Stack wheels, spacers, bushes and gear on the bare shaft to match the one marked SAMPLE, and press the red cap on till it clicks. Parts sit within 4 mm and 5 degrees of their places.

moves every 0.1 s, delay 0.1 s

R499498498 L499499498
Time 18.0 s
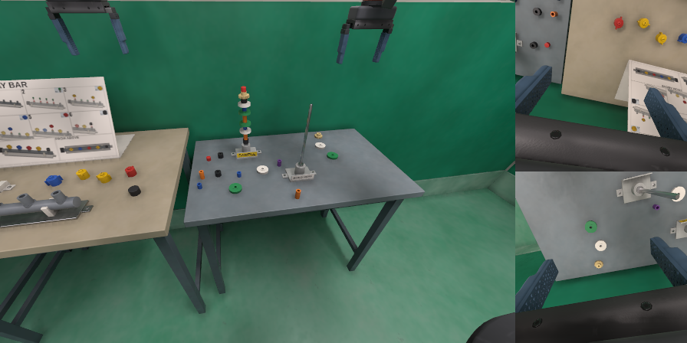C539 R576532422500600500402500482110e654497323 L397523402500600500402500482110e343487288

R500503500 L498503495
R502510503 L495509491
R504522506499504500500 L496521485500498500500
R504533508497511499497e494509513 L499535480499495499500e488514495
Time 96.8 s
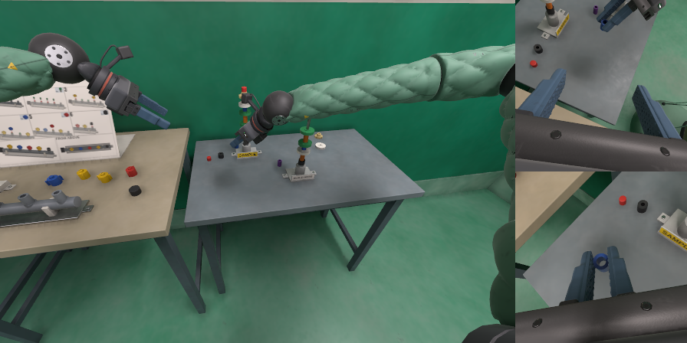C539 R484586400438571535549500587017e639517348 L438558379565571528540500408079e316534273

R543465508500505499500e530495474
R543467507500505499500e527499475
R545467508500505500500e528501473
R545468508500505500500e526503474
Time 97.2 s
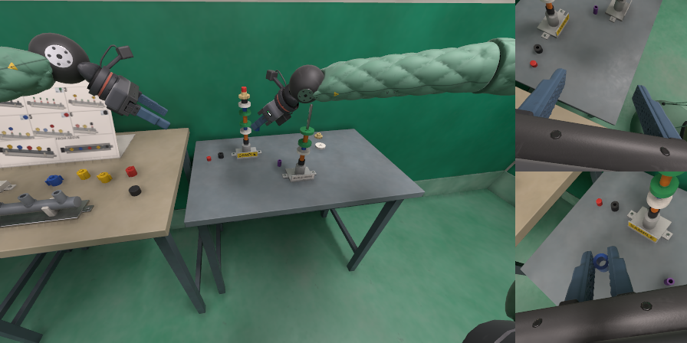C539 R503572404441571539555500583017e654516334 L438558379565571528540500408079e316534273

R546468509500505500500e525505474
R547471509500504500500e524507474
R547475509500504500500e522510476
R546478508500504500500e520512478
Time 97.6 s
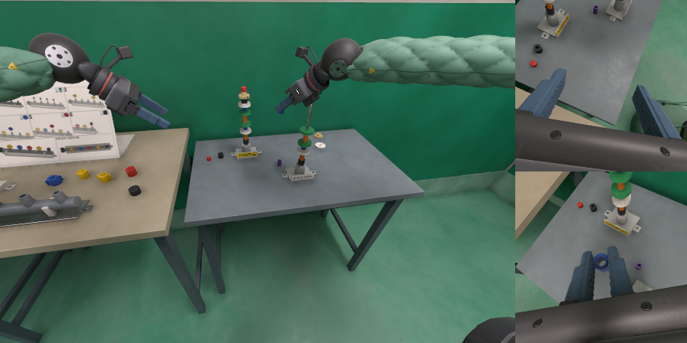C539 R523559408444571543561500579017e666519321 L438558379565571528540500408079e316534273

R542485507e517512481
R537491506e514512484
R525498504e506507492
R515501503e503505497
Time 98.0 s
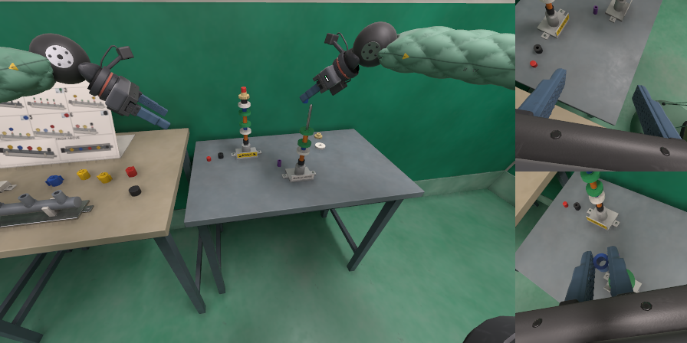C539 R540554412445570544563501578017e673524313 L438558379565571528540500408079e316534273

hold
R500499499
R499498498
hold
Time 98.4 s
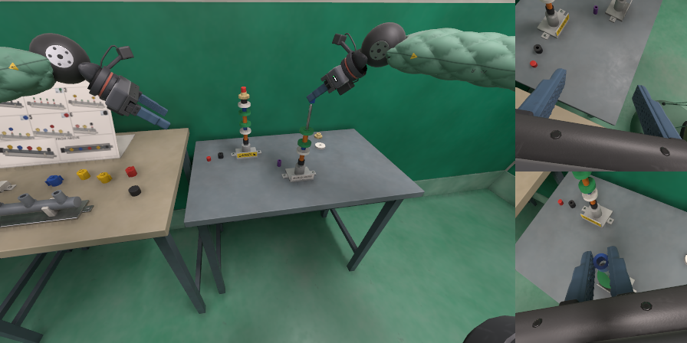C539 R542555412445571544563500578017e673525312 L438558379565571528540500408079e316534273

hold
hold
hold
R498498498
hold
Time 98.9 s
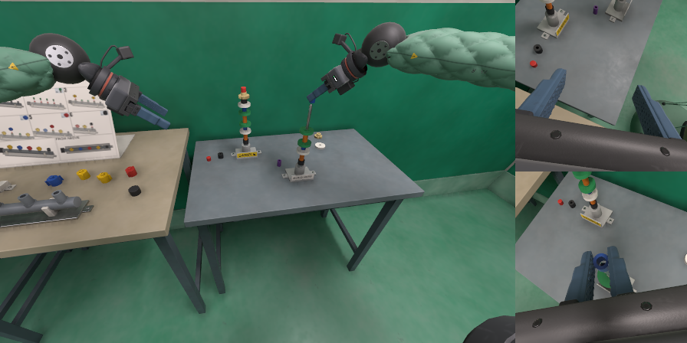C539 R542555412445571544563500578017e673525312 L438558379565571528540500408079e316534273

hold
R499499499
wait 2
R500499499
R500501498
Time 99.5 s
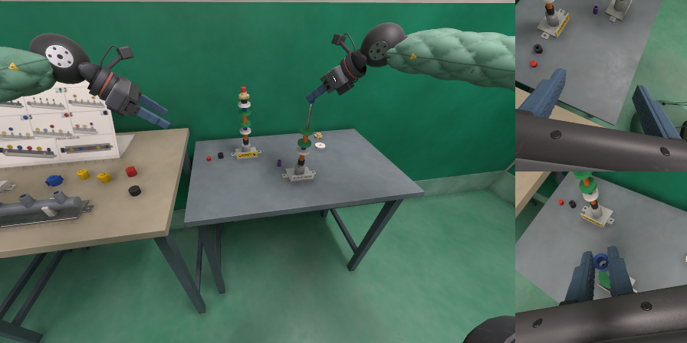C539 R542555412445571544563500578017e673525312 L438558379565571528540500408079e316534273

R500503498
R500504499
R500504499
R499503499
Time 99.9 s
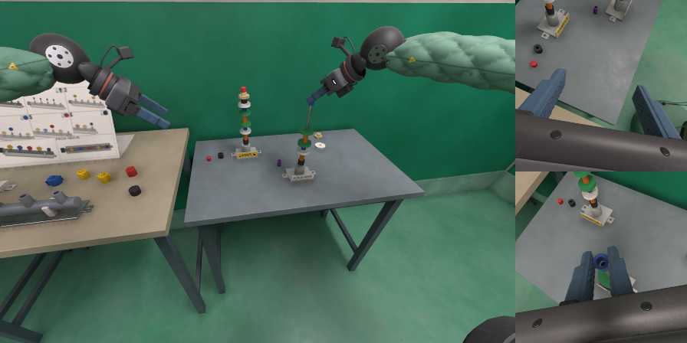C539 R542557412445571544563500578017e673526312 L438558379565571528540500408079e316534273

hold
hold
hold
R500506499
R500515499
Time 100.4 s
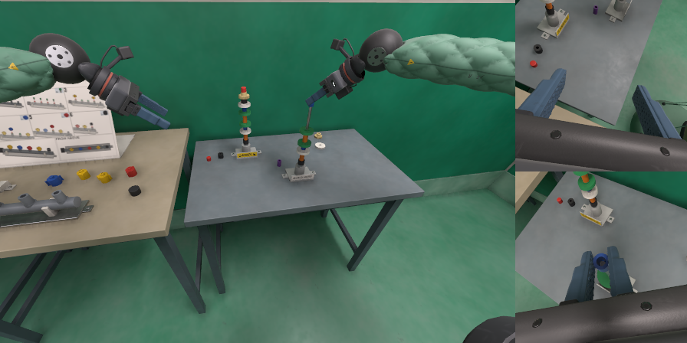C539 R542558412445571545563500578017e674526312 L438558379565571528540500408079e316534273

R500527499
R500535499
R500534498e497505506
R500528498e497504506
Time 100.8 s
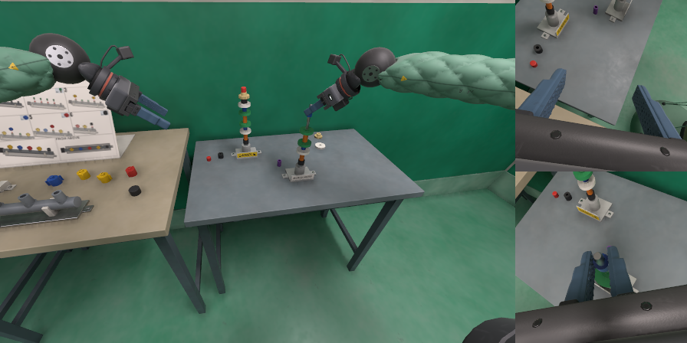C539 R542571412445571544563500578017e674530313 L438558379565571528540500408079e316534273

R499517498
R499510498500500500512
R500503499
hold
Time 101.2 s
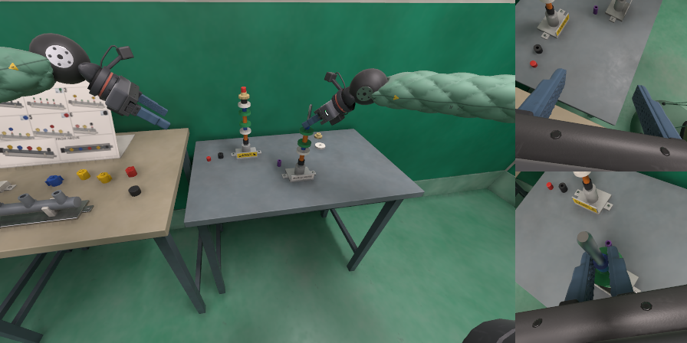C539 R542578412445571544563500578017e674532313 L438558379565571528540500408079e316534273

hold
hold
hold
R503491495
R509484491
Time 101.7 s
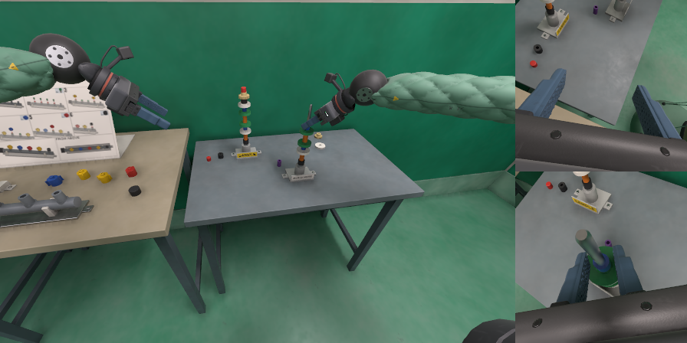C539 R542578412445571544563500578029e675532312 L438558379565571528540500408079e316534273

R519480488
R526483488500500499505
R531499500
R529517516500500500518
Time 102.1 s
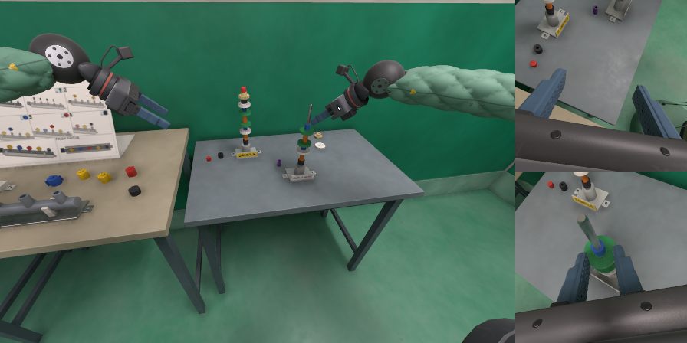C539 R551572408445571545563500578029e680536304 L438558379565571528540500408079e316534273

R524530530e497504507
R519534538500500500513e491498517
R514534541
R511534541500500500514
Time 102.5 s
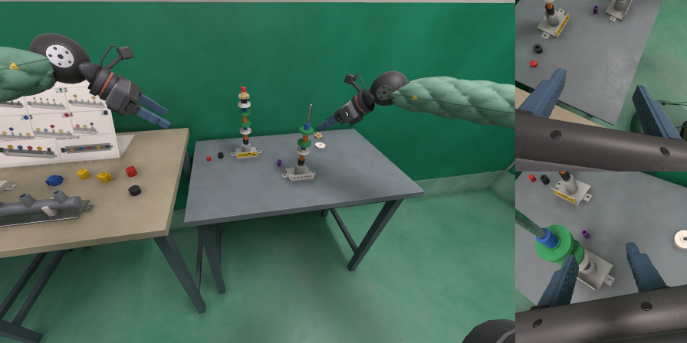C539 R561585422445571544563501578060e678537307 L438558380565571528540500408079e316534273

R509534542501502500500
R508534543501505500500
R508535543501507500500e479500533
R508534542500507500500
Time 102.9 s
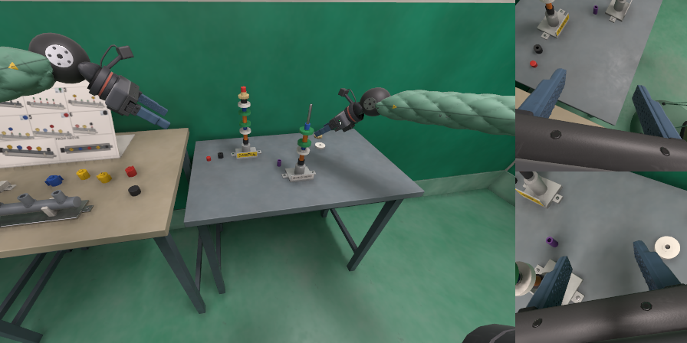C539 R565600441447571546566501575074e671538319 L438558379565571528540500408079e316534273

R511535540500507499500
R515536539501507499503
R519527533501507500500
R522517527501505500500
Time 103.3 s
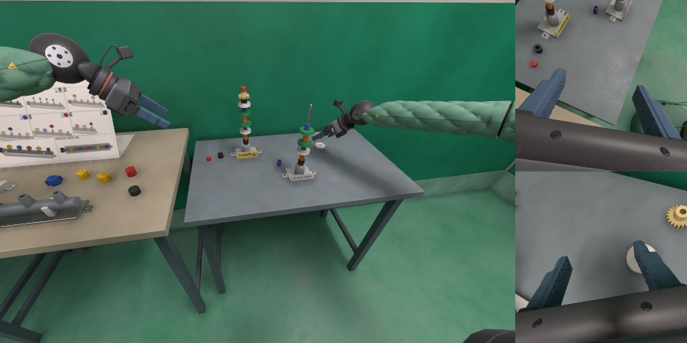C539 R571616458452571551573500568077e665542328 L438558379565571528540500408079e316534273

R516507520501503500500
R509502514500502500500e489501513
R503499506e490499512
R500497502e494502507
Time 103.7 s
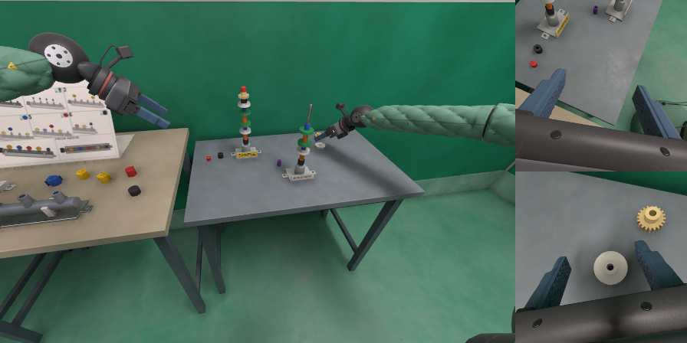C539 R577620466453571553576501565077e662542331 L438558379565571528540500408079e316534273

hold
hold
R499507499501500500496
R498516500501500500491
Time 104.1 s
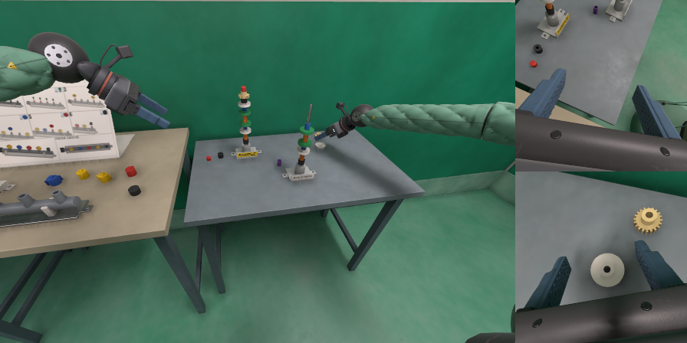C539 R577620466454571553576500565077e662543331 L438558379565571528540500408079e316534273

R498522500
R498523500
R499518499
R499511498
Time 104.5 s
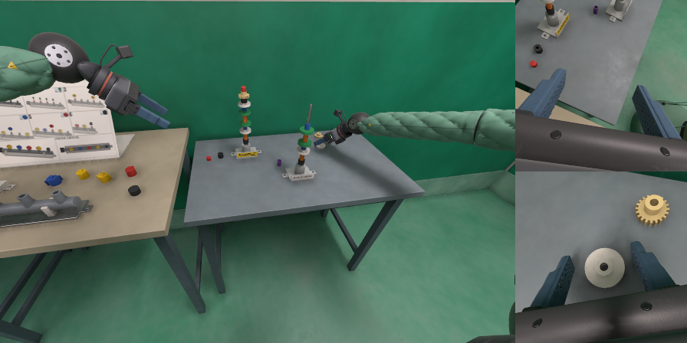C539 R577630467453570554576500565068e661547333 L438558379565571528540500408079e316534273

hold
R499498499
R499498499500500499468
hold
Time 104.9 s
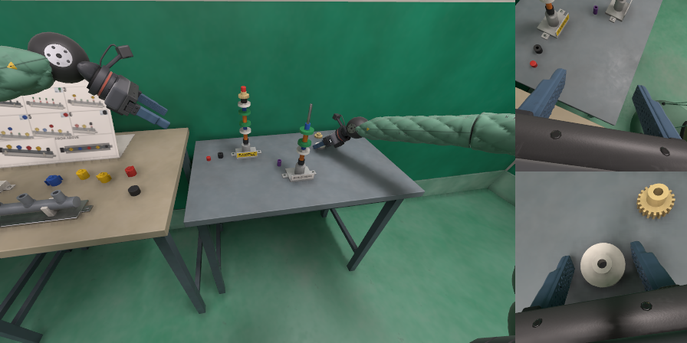C539 R577633467454570554576500565068e661548334 L438558379565571528540500408079e316534273

hold
hold
R500497499
hold
hold
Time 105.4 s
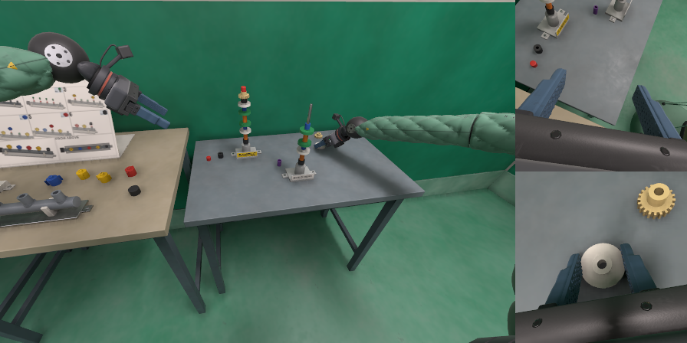C539 R577633467454571554576500565045e661548334 L438558379565571528540500408079e316534273

hold
R498490497
R496480494e498493502
R493466489500500500500e501487498
R490457484e503484495
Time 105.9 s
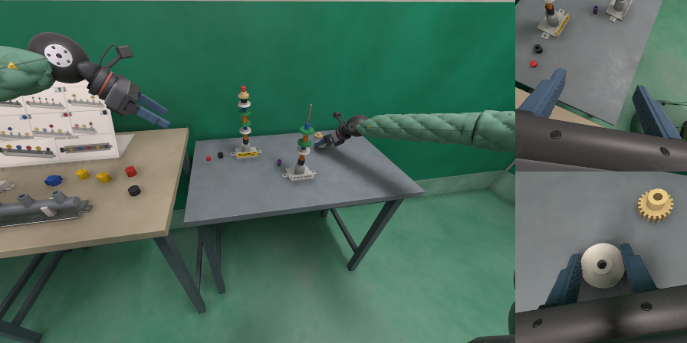C539 R576628465454571554576500565045e662544331 L438558379565571528540500408079e316534272

R487451480500498500500e505485492
R486450479500497500500e505484491
R485450477499497500500
R484452476499496500500
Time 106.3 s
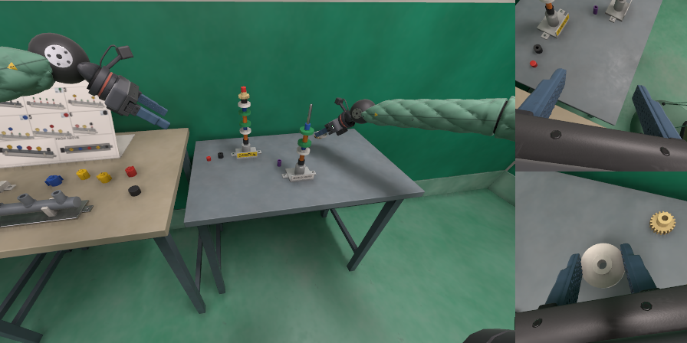C539 R571607458453570553574500567045e666536325 L438558379565571528540500408079e316534273

R484452475500496500500
R483451474500496500500
R482453473500496500500e502487494
R482453472500496500500e501486495
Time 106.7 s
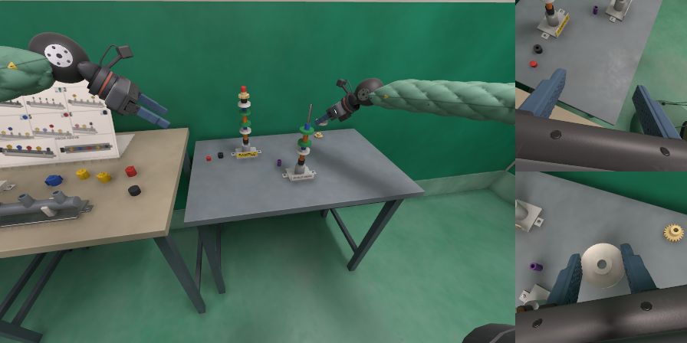C539 R564587447450571550570500571045e670532320 L438558379565571528540500408079e316534273

R481454471500496500500e501488495
R480457471500496500500e500491497
R479459470499497500500e499490498
R479459467499497500500e499487497
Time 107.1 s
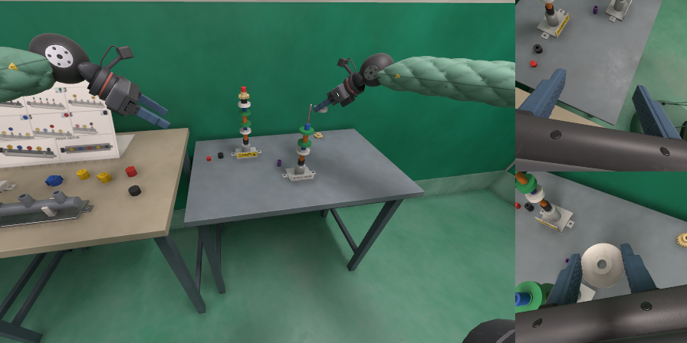C539 R556569435447571547567500575045e672527316 L438558379565571528540500408079e316534273

R477463464500497500500
R476468463500497500500
R478480465
R481492470
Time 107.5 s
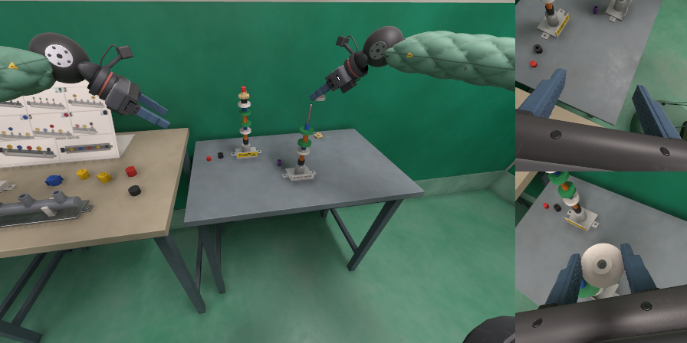C539 R547555420446571545564500577045e672524313 L438558379565571528540500408079e316534273

R486501479500499501500
R492504487
R496503493
hold
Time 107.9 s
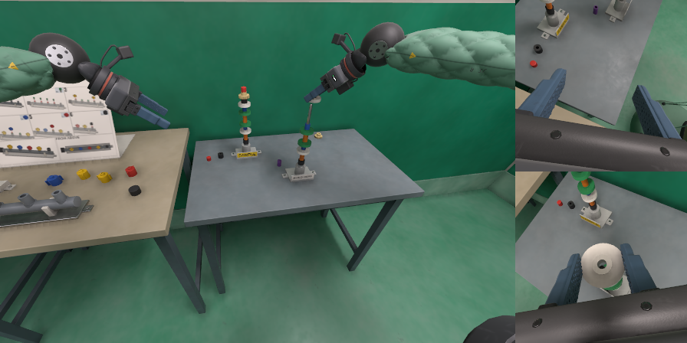C539 R542555412445571545563500578045e673524312 L438558379565571528540500408079e316534273

hold
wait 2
R500500500
R500501500
R500503499
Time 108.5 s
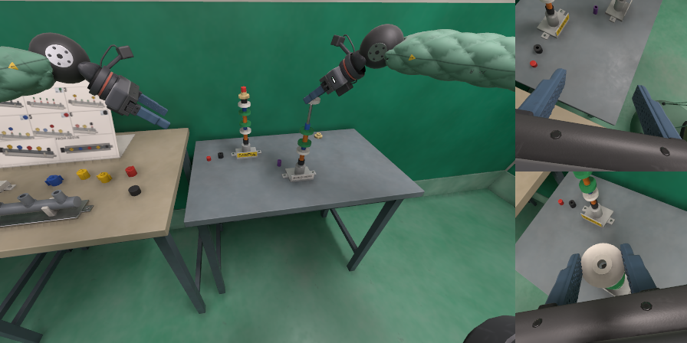C539 R542556413445571544563500578045e673524312 L438558379565571528540500408079e316534273

R500504499e497497504
R500504499
R499502498
hold
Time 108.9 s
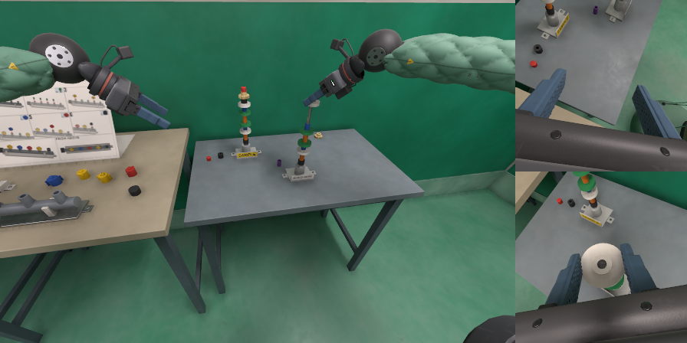C539 R542558413445570544563500578045e673524312 L438558379565571528540500408079e316534273

hold
R500498499
hold
R500504499
R499513499
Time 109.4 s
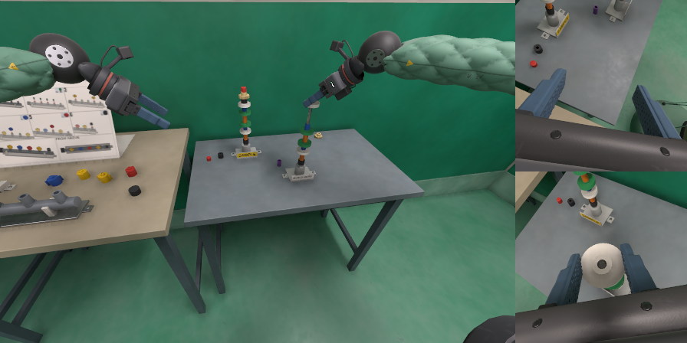C539 R542559413445571544563500578045e673525312 L438558379565571528540500408079e316534273

R499523499
R500530499
R500528498
R500519498e496501506
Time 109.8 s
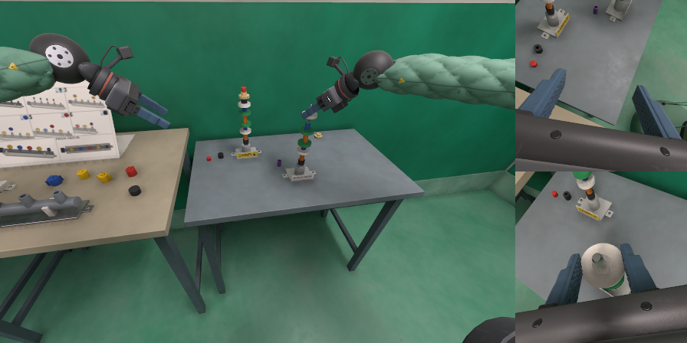C539 R542571413445571544563500578045e674529313 L438558379565571528540500408079e316534273

R499509498500500499516e496498506
R499502499e497500506
R499499499500500500500e497499505
R500498499
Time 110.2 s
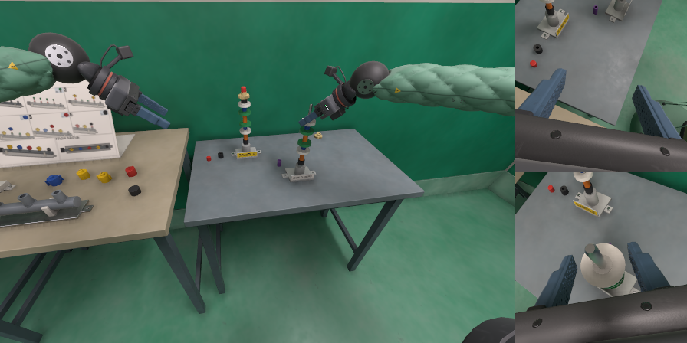C539 R542574413445571544563500578061e674529313 L438558379565571528540500408079e316534273

hold
hold
R506494494
R514489488
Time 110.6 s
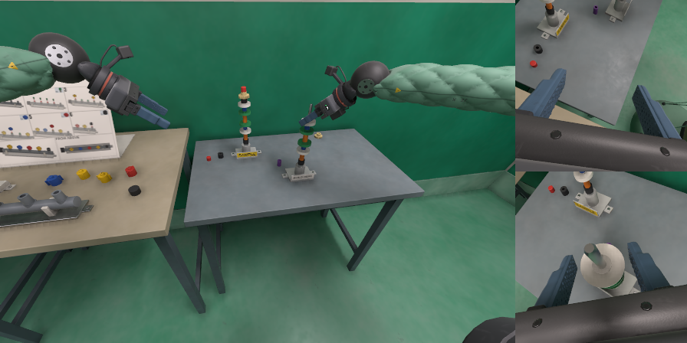C539 R543573412445571544563500578061e674529312 L438558379565571528540500408079e316534273

R527485484
R538485484
R543496496
R541510513e508511486
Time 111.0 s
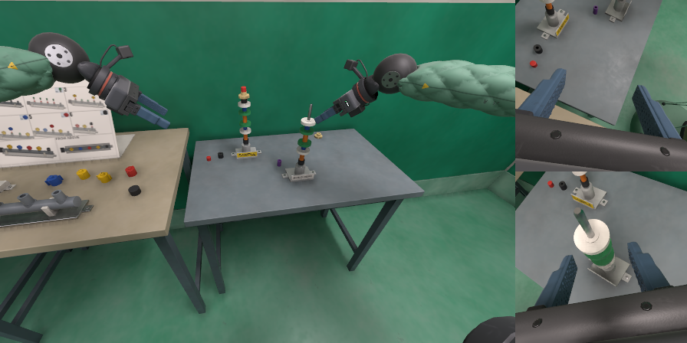C539 R557569407445571545563500578061e682537299 L438558379565571528540500408079e316534273

R532522529
R525527539
R518529543500502499500
R514527545501504500503
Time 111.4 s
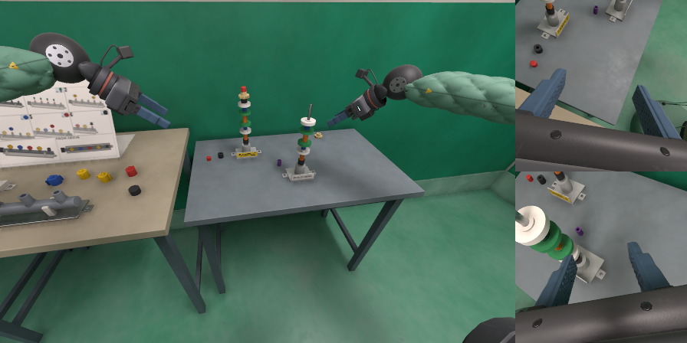C539 R569580423445571544564501577061e681538302 L438558380565571528540500408079e316534273

R511525547501506500500
R509523549500506500500e480491535
R507520550500506500500e476490539
R507518551501506499500e474494540
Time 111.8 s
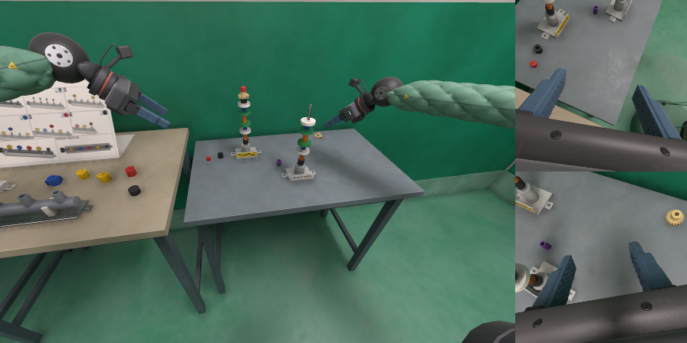C539 R574592444449571548569501572064e674535314 L438558379565571528540500408079e316534273

R509516552501506499500e473496539
R511515553501506500500
R513518550501505500500
R513524547501504500500
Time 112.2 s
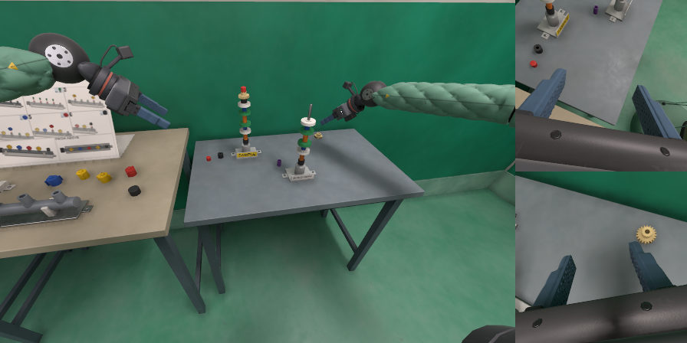C539 R579600467453571552575500567064e664536328 L438558379565571528540500408079e316534273

R509530544500503500500
R505532540
R501531536
R498526529
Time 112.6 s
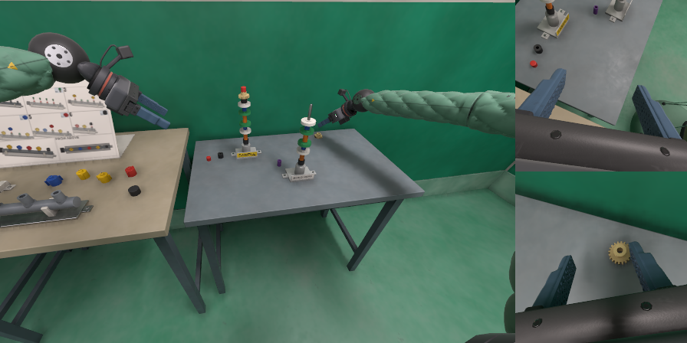C539 R582614485454571553576501565064e654544340 L438558379565571528540500408079e316534272

R497517520e476515523
R497509511
R498502505
hold
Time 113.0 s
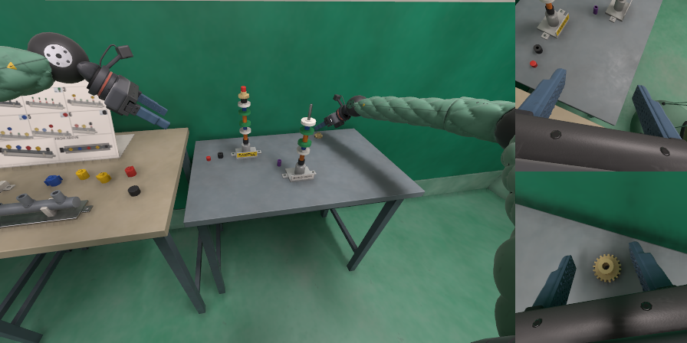C539 R581620491454571553576501565064e648548346 L438558379565571528540500408079e316534272

hold
hold
R499498499
Le503493504
Le504486503
